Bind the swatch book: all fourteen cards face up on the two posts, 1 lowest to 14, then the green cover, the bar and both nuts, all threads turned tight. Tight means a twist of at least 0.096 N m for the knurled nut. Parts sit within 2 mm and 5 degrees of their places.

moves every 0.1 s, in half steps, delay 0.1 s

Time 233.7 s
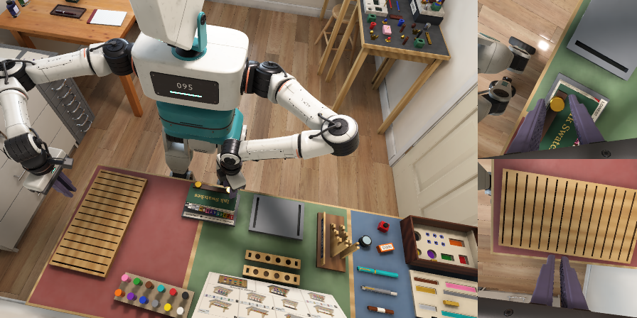C558 R372722353500600500480500402010e338659420 L504740367500600500545500411040e571640360

L500482500e502484506
L500460500e511470513
L500430500
L500410500
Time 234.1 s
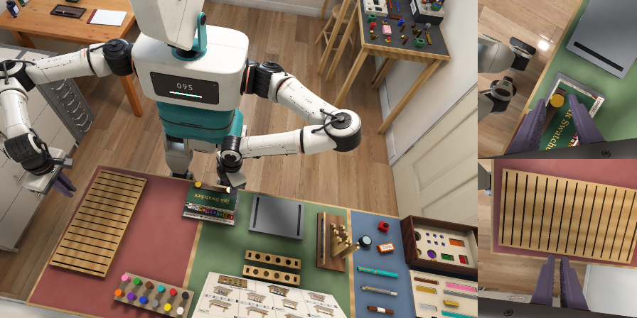C558 R372722353500600500480500402010e338659420 L504731367500600500545500411040e573634363

L500424500
L501450502
L500474500
hold
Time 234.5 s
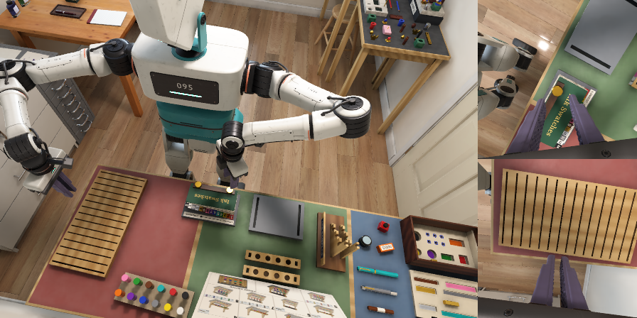C558 R372722353500600500480500402010e338659420 L504719367500600500545500411040e576629367

hold
hold
hold
hold
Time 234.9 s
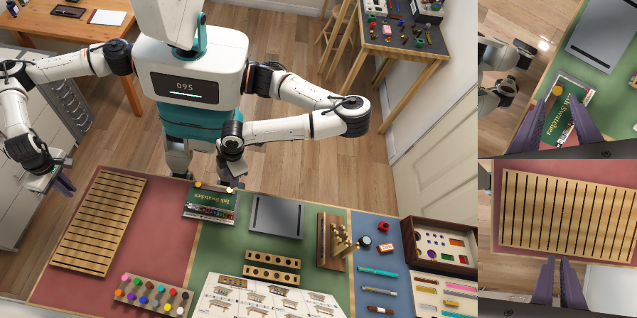C558 R372722353500600500480500402010e338659420 L504719367500600500545500411040e576629367

hold
hold
hold
hold
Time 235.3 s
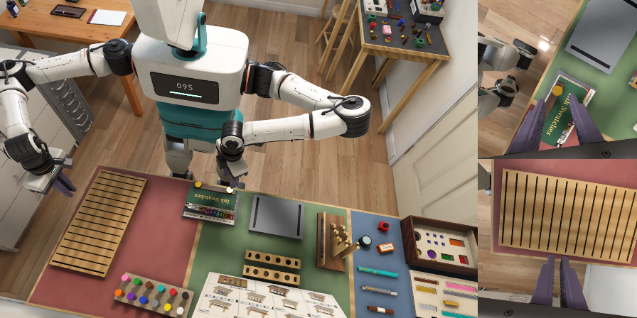C558 R372722353500600500480500402010e338659420 L504719367500600500545500411040e576629367

done
